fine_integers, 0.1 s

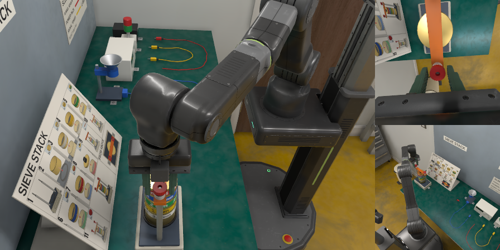R 496 513 1065, 0 0 -100, -100 -3 0, 37. Base. Camera 485 902 1602, -7 -73 -68, -100 3 6
49570,51299,106462,22542,-21866,-48,3737,0,0,0

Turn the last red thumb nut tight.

49610,51265,106445,27219,-15782,0,3737,10,12,0
